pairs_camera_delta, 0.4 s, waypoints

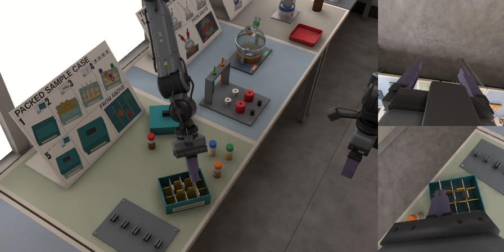R 17 153 1268, 17 97 19, -96 20 -20, 1. L 427 86 1090, -1 69 72, -54 60 -58, 94. Base. Camera 1112, 0 -69 -73

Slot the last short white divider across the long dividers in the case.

R: position x=+0 y=+15 z=+16 rotation rx=+0.0 ry=+0.0 rz=+0.1 grip=-1 | L: position x=+0 y=+0 z=+0 | base forward=+0 left=+0 turn_left=+0.0
